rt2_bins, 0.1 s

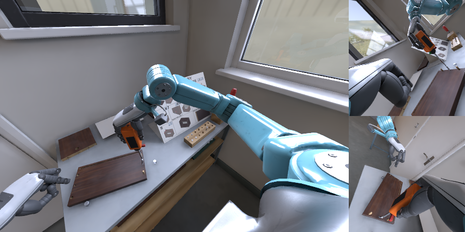R 465 -80 990, 4 3 -100, 51 86 4, 37, tips 11 17 127, 21 69 129, 3 70 131. L 466 131 938, 40 -40 -82, -58 58 -57, 0, tips 21 -44 80, 17 -48 125, 6 -43 74. Base. Head -35 39. Camera 168 -49 1301, 63 -45 -63, -58 -82 0

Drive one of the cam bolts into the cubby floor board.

0 128 128 129 128 128 128 197 128 128 128 128 128 128 128 128 128 128 128 128 128 128 128 255 128 128 128 128 128 128 128 128 128 128 128 128 128 128
